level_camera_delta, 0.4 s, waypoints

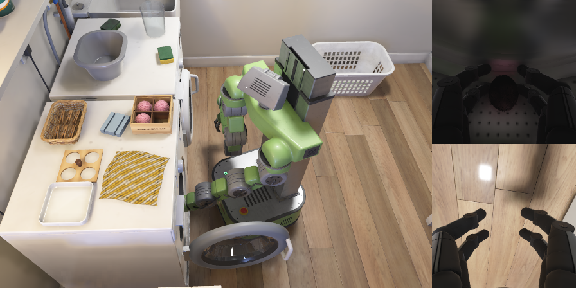R 56 1706 1442, -1 100 3, -98 0 -20, 50, tips 18 -33 146, 18 33 147, -18 33 147, -18 -33 146. L -533 1650 747, -87 50 -3, -3 0 100, 38, tips 18 27 147, 18 -27 146, -18 -30 148, -18 30 148. Base. Camera 1914, 0 79 61, 100 0 0

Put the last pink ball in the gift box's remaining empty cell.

R500500500500500500501t500500500i500500500m500500500r500499501 L510463503500500500501t500501500i500500500m500509498r500492499
